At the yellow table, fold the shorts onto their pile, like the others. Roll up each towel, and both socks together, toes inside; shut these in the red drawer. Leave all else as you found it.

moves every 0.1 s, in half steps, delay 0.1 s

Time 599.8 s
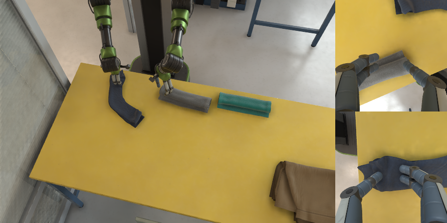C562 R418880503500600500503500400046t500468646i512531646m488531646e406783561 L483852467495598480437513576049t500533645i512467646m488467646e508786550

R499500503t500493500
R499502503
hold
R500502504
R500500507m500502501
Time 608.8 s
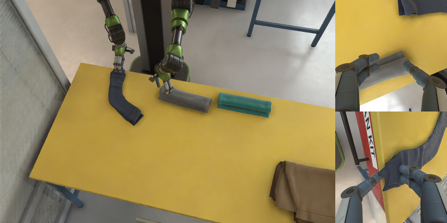C562 R418882521490581443485442420034t500474646i512525647m488525646e393784608 L482852467495598480437513576049t500533645i512467646m488467646e508786550

hold
R500502500503500501500
hold
hold
hold
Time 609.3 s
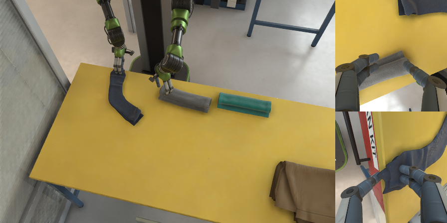C562 R418884520490583445486444418034t500474646i512525647m488525646e395784606 L482852467495598480437513576049t500533645i512467646m488467646e508786550

R500502504496500500500
R501504506491502501500
R502506511485502502500
R503506512482502504500
R502506515480502506500
R502506515479502504500
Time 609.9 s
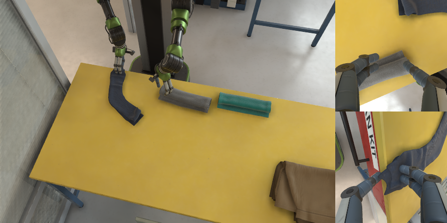C562 R418884521489579440486439422034t500474646i512525647m488525647e393784608 L483852467495598480437513576049t500533645i512467646m488467646e508786550

R502506515479502504500
R502508515479502504500
R503506512479502504500
R503506512479502504500
R503506512479502504500m500499500
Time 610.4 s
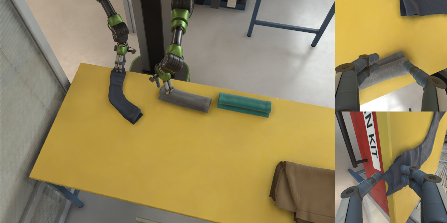C562 R419886523485568429486427433034t500474646i512526647m488526647e387783609 L482852467495598480437513576049t500533645i512467646m488467646e508786550

R503506512477502505500i500499500
R502504511478502507500
R504504510479502504500
R504504510482502504500
R504502507485502502500m500498500
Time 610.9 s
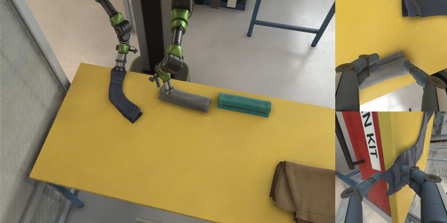C562 R419887525481555418488416447035t500474646i512526647m488526647e382783605 L482852467495598480437513576049t500533645i512467646m488467646e508786550

R503500505
hold
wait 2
Ri500498499
hold
Rm500499499
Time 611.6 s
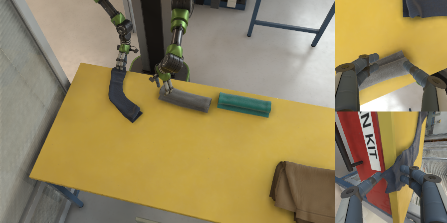C562 R419887526480550416489413451033t500474646i512524646m488525647e381783604 L482852467495598480437513576049t500533645i512467646m488467646e508786550

hold
Rt500506500i500496500m500494500
R500496500m500496500
R500494500t500506499m500495500
R497494499t500506500i500495500m500494500
R499492498t500505500
R499492498t500505500i500495500m500494500
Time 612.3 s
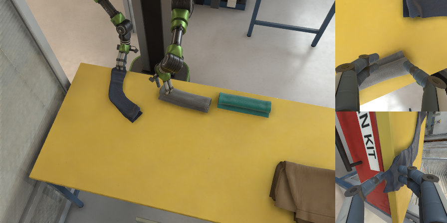C562 R419886525481550416489413451020t500483646i512520647m488520647e381783605 L482852467495598480437513576049t500533645i512467646m488467646e508786550

R500492500t500505500i500495500m500494499
R500492500t500505500i500495500m500494499
R499492498t500505500i500495500m500494499
R499492498t500505500i500495500m500494500
R499492498t500505500i500495500m500495500
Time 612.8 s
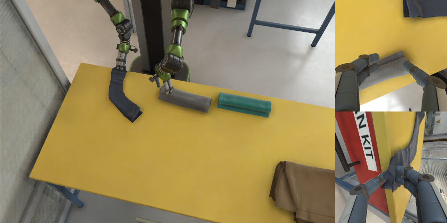C562 R419884525480550416488414451008t500489646i512515647m488514647e381782605 L482852467495598480437513576049t500533645i512467646m488467646e508786550

R500492500498500501500t500501500i500494500m500495500
R499494498i500494499m500494499
Ri500494499m500494499
Rt500501499i500494500m500494500
Ri500495500m500494500
Ri500494499m500493499
